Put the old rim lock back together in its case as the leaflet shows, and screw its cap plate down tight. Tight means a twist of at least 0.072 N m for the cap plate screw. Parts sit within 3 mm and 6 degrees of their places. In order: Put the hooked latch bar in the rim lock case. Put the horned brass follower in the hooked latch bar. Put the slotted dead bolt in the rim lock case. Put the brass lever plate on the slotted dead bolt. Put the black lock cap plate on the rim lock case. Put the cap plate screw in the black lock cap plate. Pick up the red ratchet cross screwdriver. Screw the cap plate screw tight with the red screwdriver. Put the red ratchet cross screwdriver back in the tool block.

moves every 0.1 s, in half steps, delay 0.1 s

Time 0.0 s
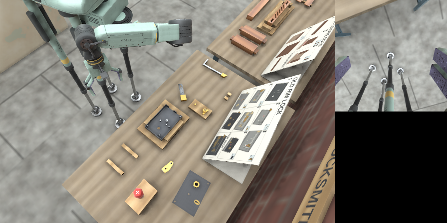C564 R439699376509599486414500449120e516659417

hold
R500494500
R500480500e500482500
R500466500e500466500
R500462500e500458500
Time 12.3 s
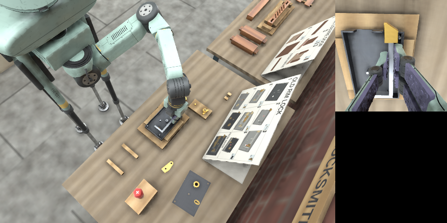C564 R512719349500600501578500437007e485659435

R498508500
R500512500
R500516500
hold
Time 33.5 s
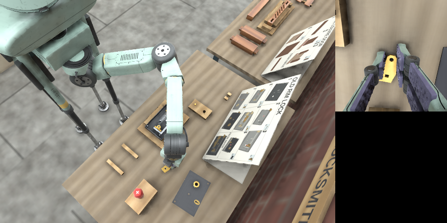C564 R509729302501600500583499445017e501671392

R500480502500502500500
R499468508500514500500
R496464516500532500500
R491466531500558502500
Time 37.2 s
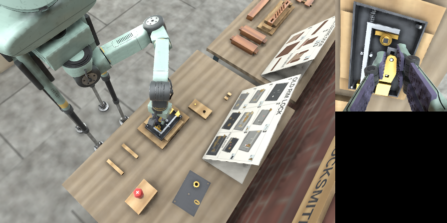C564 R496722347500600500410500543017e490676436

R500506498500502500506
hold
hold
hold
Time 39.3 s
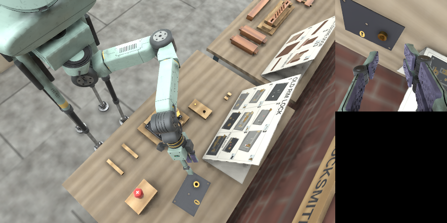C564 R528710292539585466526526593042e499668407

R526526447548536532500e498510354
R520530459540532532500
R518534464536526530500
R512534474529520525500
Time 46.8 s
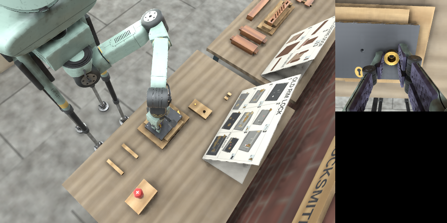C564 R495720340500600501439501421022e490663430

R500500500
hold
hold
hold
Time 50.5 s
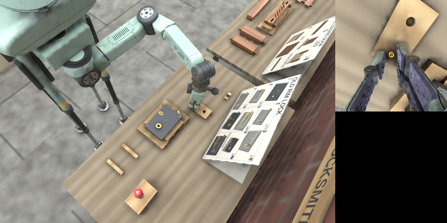C564 R537725371501600500483500401014e484671444

hold
hold
hold
hold
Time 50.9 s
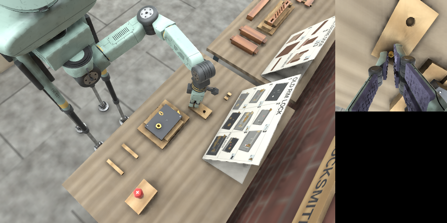C564 R537725371501600500483500401008e484671444

hold
hold
R500484500
R498468498
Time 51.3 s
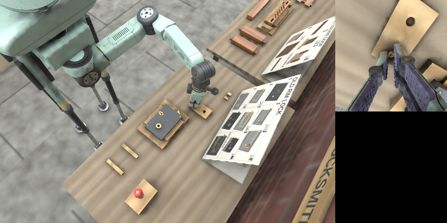C564 R537725371500600500483500401008e484671444

R489454492500496500500
R476452484500492500500
R449448466502482500500
R419456447502474502500e496466485
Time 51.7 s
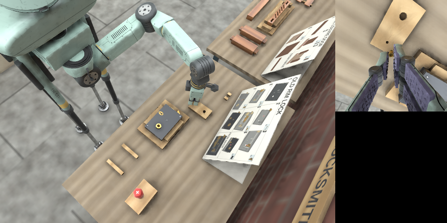C564 R533715369501600500487500401008e483666443

R401472432500468500500
R395490429500466502500
R401506434500466502500e516500476
R414518442500470502500e524514475
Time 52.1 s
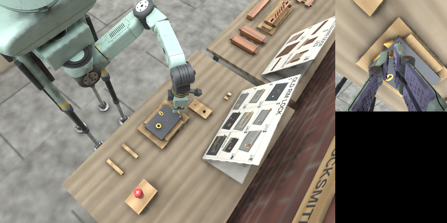C564 R513710355501600501511501401008e482658440

R445528463500482502500
R471526479498490502500
R489516492
R498506498
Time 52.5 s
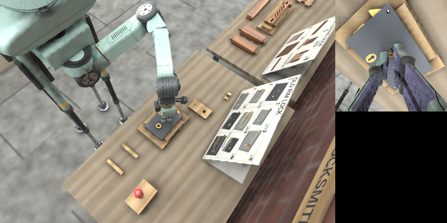C564 R503715348501600501523501403008e485660436

hold
hold
R500504500502500500500
R500508500
R500514500
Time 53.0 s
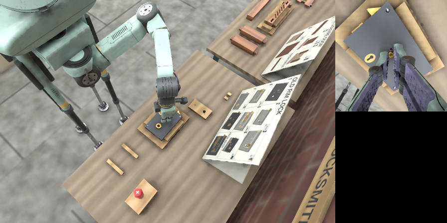C564 R503716348500600501523501403008e486660436

R500518500
R500514500
hold
hold
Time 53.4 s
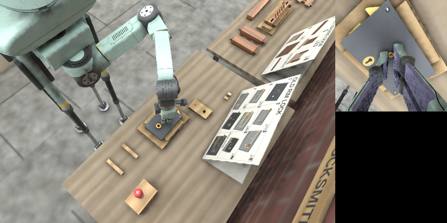C564 R503719348500600501523501403008e486661436

hold
R500504500
R502508500502502498510
hold
R500500500
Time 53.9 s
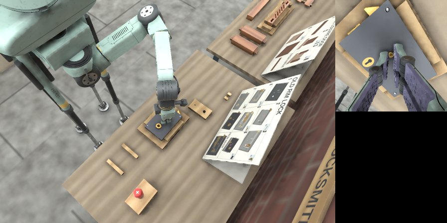C564 R503720348501600502522502403008e486661435

hold
hold
hold
hold
R500482500
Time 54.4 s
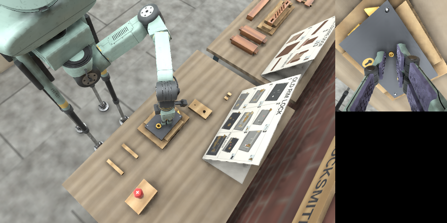C564 R503720348501600502522502402018e486661435

R500464500498500500530
R500448498
R499440494499498496500
R495418481494496487500e497486493
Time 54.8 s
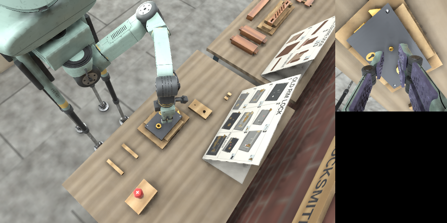C564 R503712347502600501522501403027e485659435

R493400469485492478500e497490493
R490392448473488466500e495484493
R485396429462486456500e500488490
R479408414452484454500e511500483
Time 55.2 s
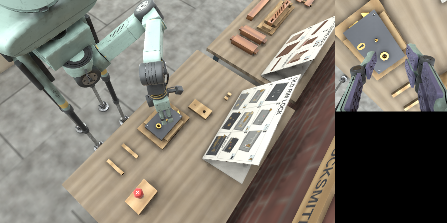C564 R501691339521597488527483405048e484655434

R475420401444484459500e520512473
R472434391443484473500e532516452
R471448386449486490500e541522427
R468458380459486506500e536504410
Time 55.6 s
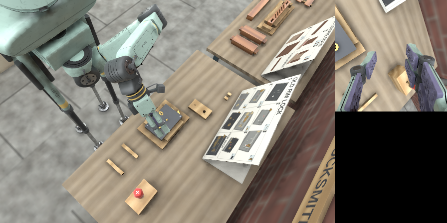C564 R496675318547578459529443423048e488656428

R466466381469486519500e533502392
R462476379481484531500e530502367
R464490381498484540500e514490356
R466502390521484548500e489468349
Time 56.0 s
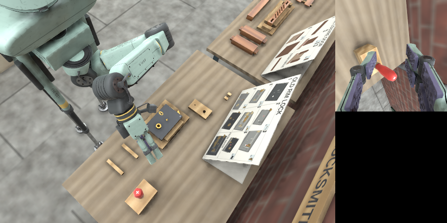C564 R489669293539577450547437439048e495657404

R466508402539482552500e469464335
R470514417548482546500e455474333
R474522429551484540500
R480526446546488531500e439494369
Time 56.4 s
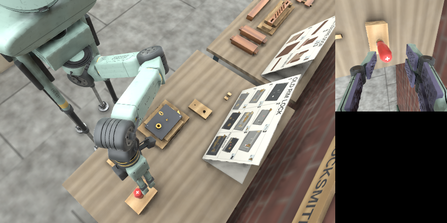C564 R483671273513597480572477434048e490650370

R487526466531492519500e454500414
R495522483515496508500
R499512496504498503500
hold
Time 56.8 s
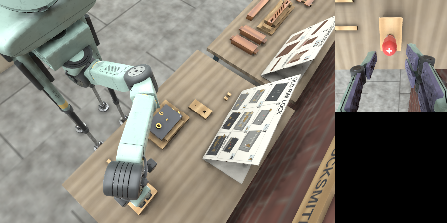C564 R480676266500600500577500436048e481650349

R500500500
R502500500500500498500
hold
hold
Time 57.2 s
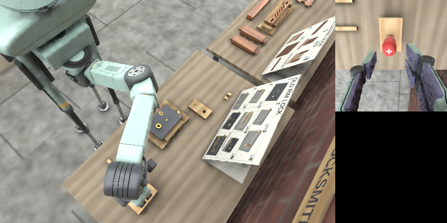C564 R480676266500600500577500436048e481651349

R498510502498500502500
R495520503
R497534504498500502500
R498544500
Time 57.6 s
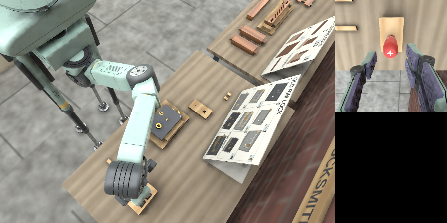C564 R480679267500600499577500436048e483652351

R500552500
R500554500
R500550500
R500540500
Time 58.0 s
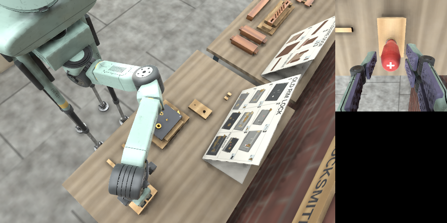C564 R479689267499600499577499436048e487656353

R500528500
R500518500
hold
hold
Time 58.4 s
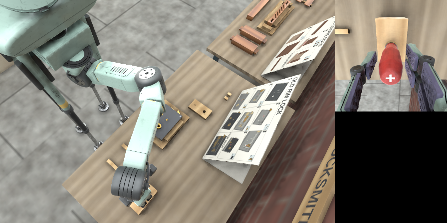C564 R479695267499600499577500436048e488659354

R500500500500500500460
R500500500500500500460
R500500500500500500460
R500500500500500500460
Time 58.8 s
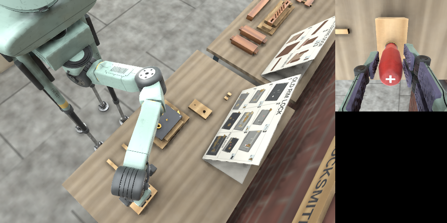C564 R479695267499600498577500436036e489659354

hold
hold
hold
hold
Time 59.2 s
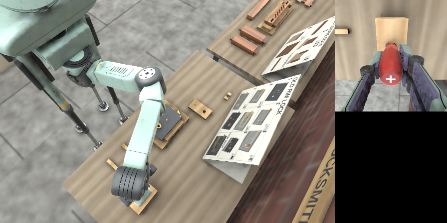C564 R479695267499600498577500436026e489659354

hold
hold
R500466500
R500434500
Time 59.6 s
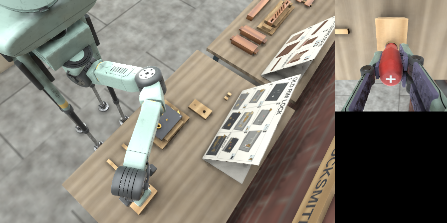C564 R480695267499600499577500436026e489659354

R498416502
R501422506
R510438530500494500500
R520462558500488500500
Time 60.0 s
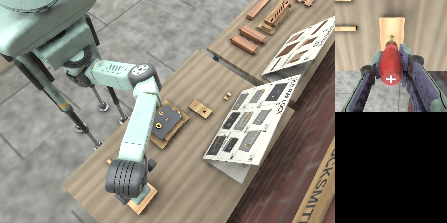C564 R480678268499600498577499436026e484652352

R529476589502482500500e532492580
R534486608502478502500
R539492617502476502500
R538496621504476503500
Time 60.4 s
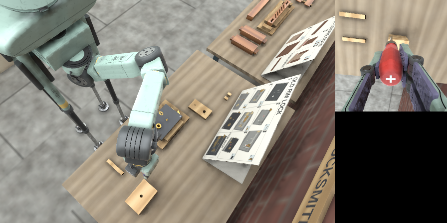C564 R486674287500600498585499448026e489649368

R536498619504476503500
R538502619504476501500e511510611
R538506621504476501500e494496618
R540510623502476500500e481488627
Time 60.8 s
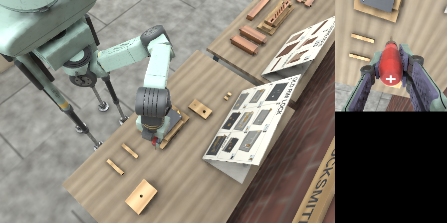C564 R493674313500600499593500463026e493649392

R536512619502476500500e480500616
R537518615502476502500
R535526604504478503500e471508597
R529530589504482501500e463496583
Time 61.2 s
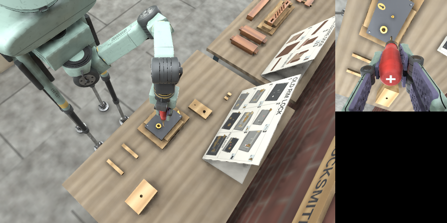C564 R501677338499600499598501480026e489650418

R516530555502490500500e473498555
R510526528500494500500e489508531
R505516509
hold
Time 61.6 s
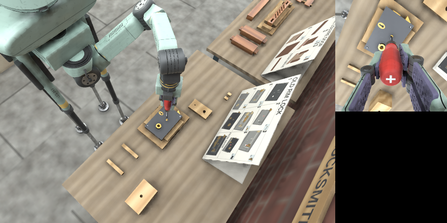C564 R504683348499600500599501488026e483650431

hold
hold
R500502502504500501500
R500506502506500499500
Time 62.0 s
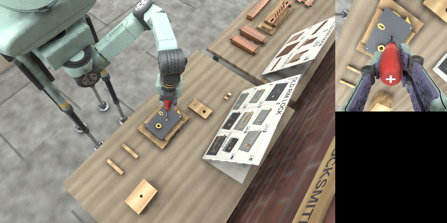C564 R504683348499600500599501488026e483651431

R500508502
R500510500
R500512500
R500514500500506500500
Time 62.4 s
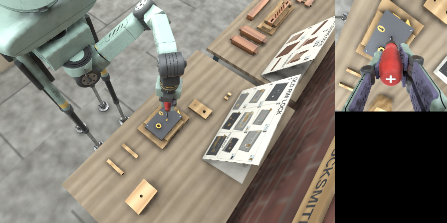C564 R504685348500600503599501488026e483650430

R502512500500526500500
R502508500500550500500
R502504500500578500500
R502504498500602500500e515524496
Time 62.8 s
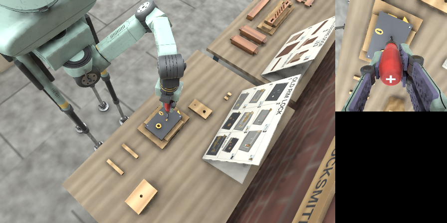C564 R504687349500600503593501463026e485654431

R503504496500612500500e509516497
R501504496500614500500e502506502
R500504498500612500500e499504506
R500504498500614500500e501508506
